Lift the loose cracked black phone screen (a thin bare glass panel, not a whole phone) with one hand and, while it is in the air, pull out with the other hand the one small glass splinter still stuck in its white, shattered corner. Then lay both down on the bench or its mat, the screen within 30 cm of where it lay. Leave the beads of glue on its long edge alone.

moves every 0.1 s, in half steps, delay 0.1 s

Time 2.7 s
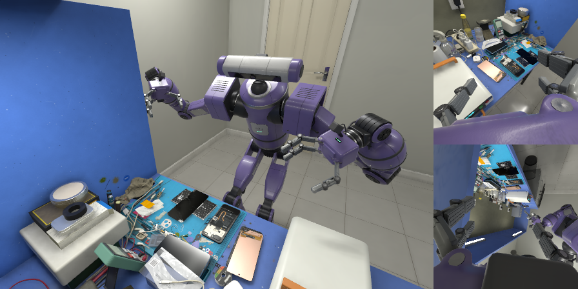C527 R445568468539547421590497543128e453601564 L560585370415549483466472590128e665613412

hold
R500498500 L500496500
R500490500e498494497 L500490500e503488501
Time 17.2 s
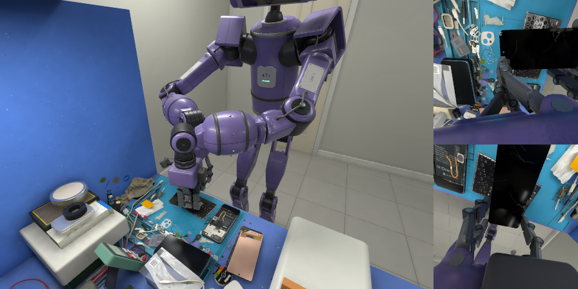C527 R481621408501600500409501541074e448558486 L478621374499600501524499597000e560550392

hold
hold
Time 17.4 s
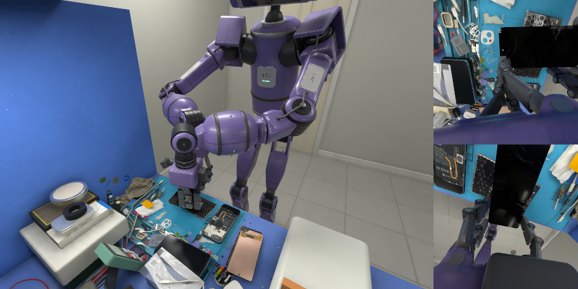C527 R481621408501600499409501542074e448558487 L478621374500600501523499597000e560550392

hold
hold
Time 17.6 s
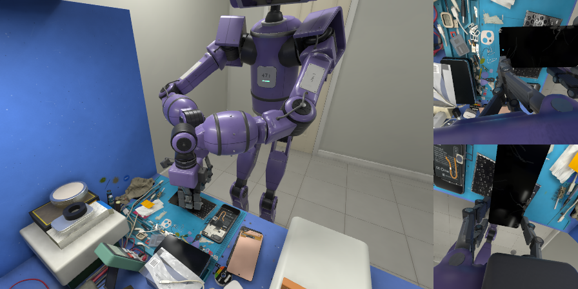C527 R481621408501600499409501542074e448558487 L478621374500600501523499597000e560550392

hold
hold
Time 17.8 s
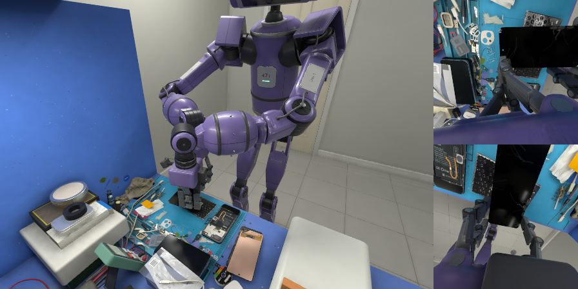C527 R481621408501600499409501542074e448558487 L478621374500600501523499597000e560550392

R500508500e507508500 L500508500
R500518500 L500518500
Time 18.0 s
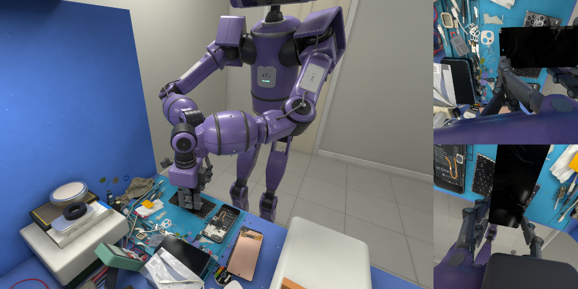C527 R481621408501600499409501542074e448558487 L478621374500600501523499597000e560550392

R500528500 L501530502
R502534499500500500500 L500536500
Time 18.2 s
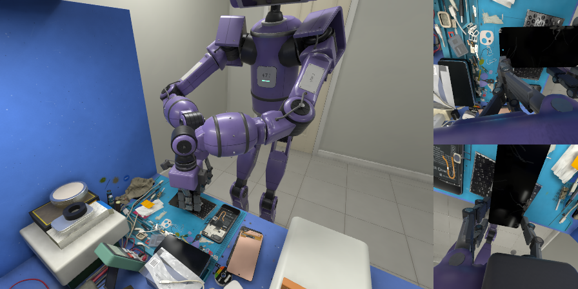C527 R481623408501600500409501542074e449559487 L478623374500600501523499597000e560550393

R502538499 L500540500
R500538500 L500538500
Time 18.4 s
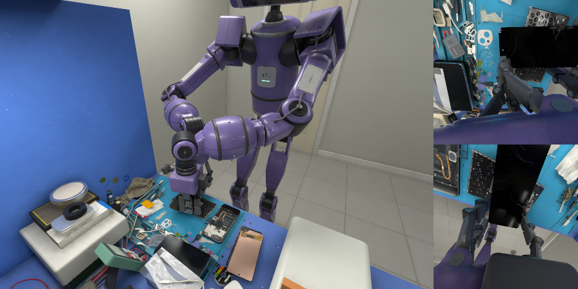C527 R481628408501600500409501542074e450560487 L478628374500600502523499597000e559552394

R500532500 L500532500
R500524500 L500524500
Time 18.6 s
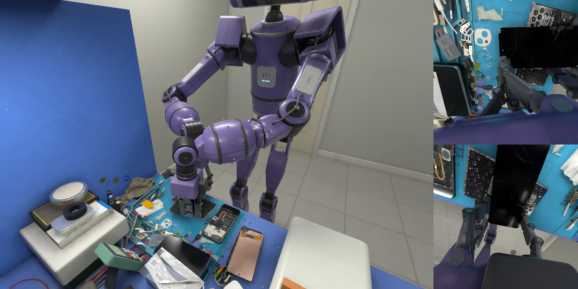C527 R481632408501600500409501542074e451561487 L478632374500600502523499597000e558553395

R500518500 L500516500
R501512502 L500512500
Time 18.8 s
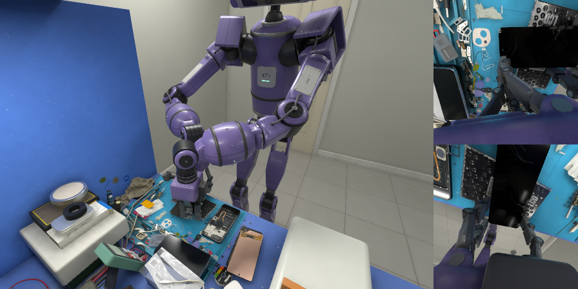C527 R481634408501600500409501542074e452562487 L478634374500600501524499597000e557553396

R500506500 L500506500
R500502500 L503502501
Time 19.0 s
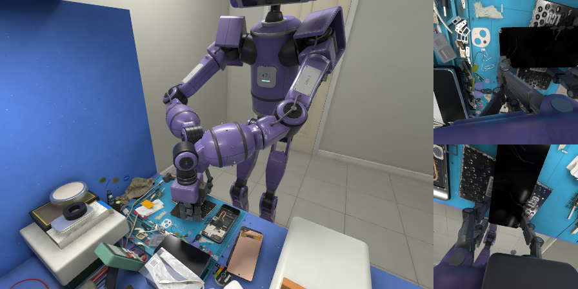C527 R481635408501600500409501542074e452563487 L478635374500600501523499597000e557554397

L504502500
L506502498
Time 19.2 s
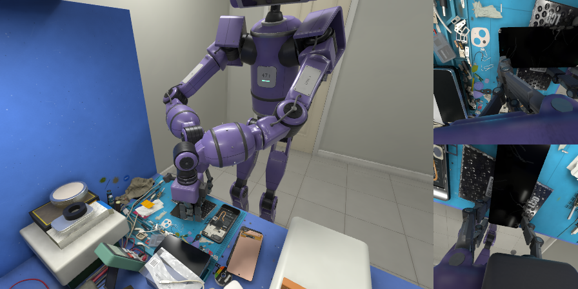C527 R481635408501600500409501542074e452563487 L479635374500600501524499597000e557554397

L506500498
L506500498
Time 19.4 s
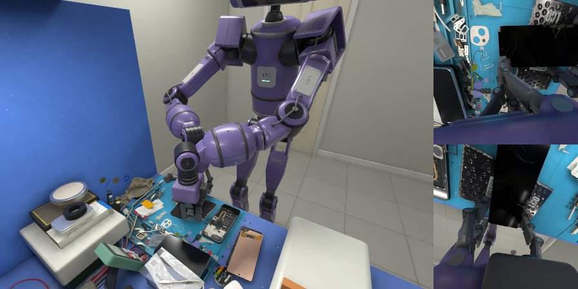C527 R481635408501600500409501542074e452563487 L479635374500600501524499597000e558554397

L506500498
L505500497
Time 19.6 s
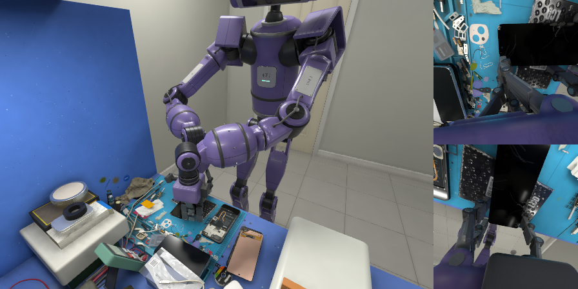C527 R481635408501600500409501542074e452563487 L480635374500600501524499597000e559554396

L505500497
L504500500500498500540
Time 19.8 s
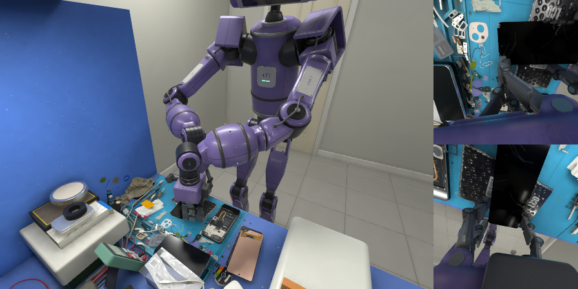C527 R481635408501600500409501542074e452563487 L481635374500600501524499597000e559554396

L504490500500498500540
L508478497500500500540
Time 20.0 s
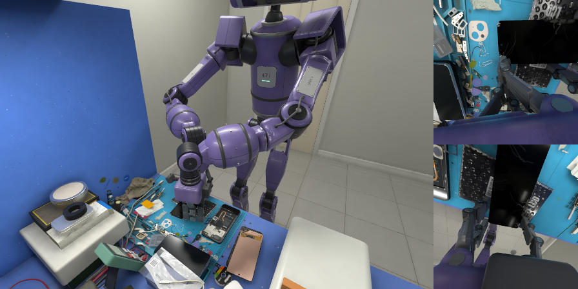C527 R481635408501600500409501542074e452563487 L481635374500600501523499597000e560555396

L511462495500502500540
R500500500 L520448494500500500540
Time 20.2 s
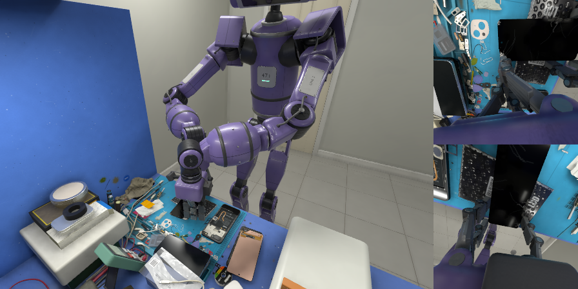C527 R481635408501600499409501542074e452563487 L482632373500600501523499597000e562554394

R495490508 L533434496496500505540
R489482516e490496518 L549428499492500510536e586504464
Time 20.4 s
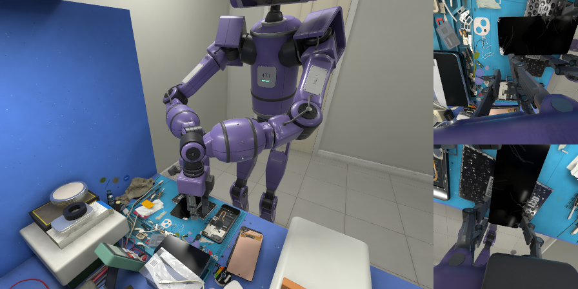C527 R481635409501600500409501542074e452563487 L485625373499600500523500597034e565553391

R475486535499504498500e484496541 L566434508486500516500
R461494551497510495500 L576440516481500522500
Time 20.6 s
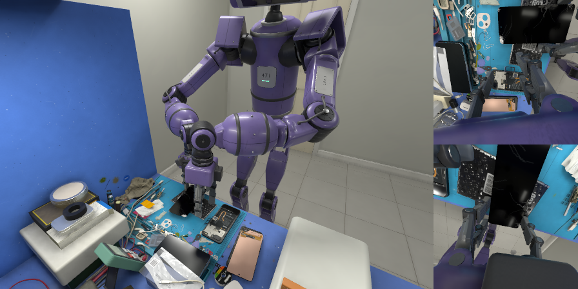C527 R479633411501600499409501542074e451562489 L491617373494600496523505597060e575553387

R456498558496512493500 L581442520476500525500
R458500557497510495500 L582444521476500525500
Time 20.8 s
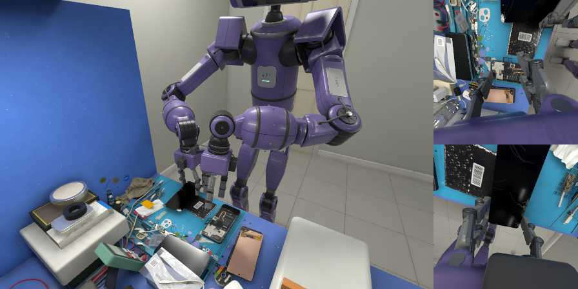C527 R474632417503600498411504546074e448561496 L499611375485598487522516596060e589554385

R469510541498506497500 L578448519479500523500
R483516522499504498500 L572452516480500520500
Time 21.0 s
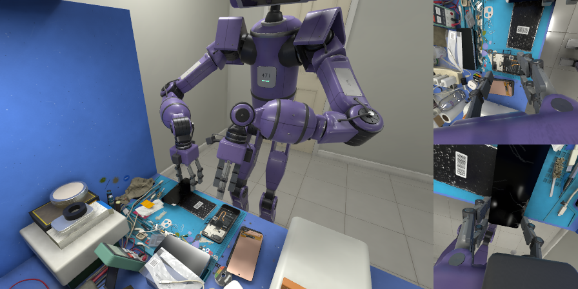C527 R470633423505600496413506549074e445559504 L508604378475594478520527594060e604554384

R493516507 L552464512485500514500
R498512501 L531478508492500510500
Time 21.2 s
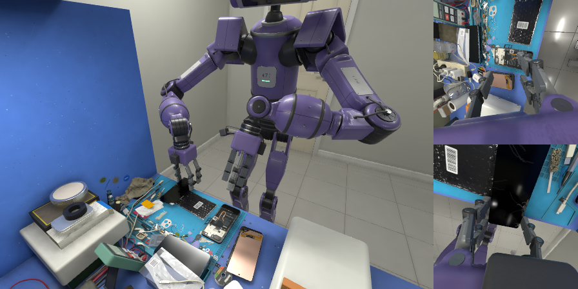C527 R468635425505600496414507550074e444559507 L516599379469590471518536592060e616553385

L514490503496500505500
R500502500
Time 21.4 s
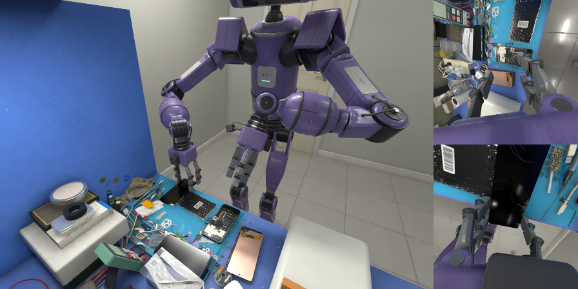C527 R468636425505600496414506550074e445559508 L518597380466589469517539591060e621552385

hold
R500502500
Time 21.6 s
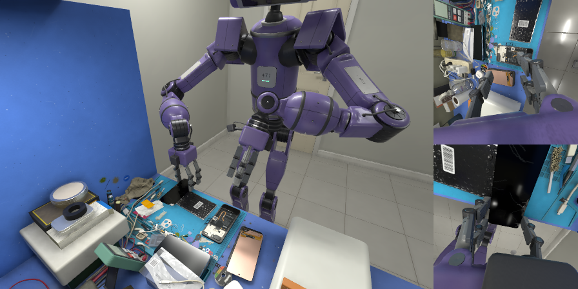C527 R468636425505600496414506550074e445559508 L519597380466588468516539591060e622552386

hold
hold
R502500503
